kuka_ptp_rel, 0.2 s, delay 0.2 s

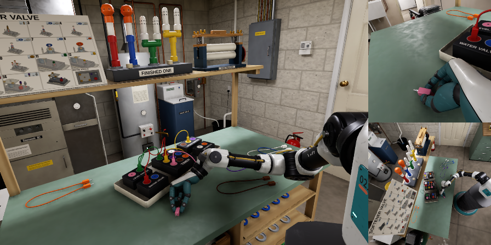R joints 2 48 108 80 -55 21, 469 -281 14, -2 71 -71, 100 2 0, 2, tips 16 34 125, 16 58 126, 7 44 69, -10 40 61, -21 40 55. Torso joints 326. Base. Camera 284 299 547, 23 -92 -32, -97 -22 -6

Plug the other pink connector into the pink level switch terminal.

PTP_REL {A1 0.03, A2 1.88, A3 1.67, A4 0.27, A5 0.31, A6 2.07}
GRIP(0.1)
SET_thumb({thumb_x 0.1, thumb_y -1.0, thumb_z -0.5})
SET_ring({ring_x 0.1, ring_y 0.9, ring_z -1.2})
